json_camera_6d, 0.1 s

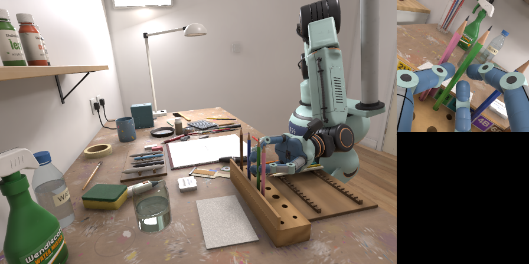R 129 70 479, -89 21 -41, -45 -25 86, 15, tips 0 -19 147, 12 7 147, -12 7 146. Base. Camera 328, -7 -95 -30
{"arm": {"position": [0.129, 0.070, 0.479], "rotation": [-0.079, -0.945, -0.316, -0.453, -0.249, 0.856], "gripper": 0.015, "thumb": [0.000, -0.019, 0.147], "index": [0.012, 0.007, 0.147], "middle": [-0.012, 0.007, 0.146]}, "base": [0.000, 0.000, 0.000]}

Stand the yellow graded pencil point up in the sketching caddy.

{"arm": {"position": [0.136, 0.068, 0.482], "rotation": [-0.079, -0.945, -0.316, -0.453, -0.249, 0.856], "gripper": 0.016, "thumb": [0.000, -0.019, 0.147], "index": [0.012, 0.007, 0.147], "middle": [-0.012, 0.007, 0.147]}, "base": [0.000, 0.000, 0.000]}
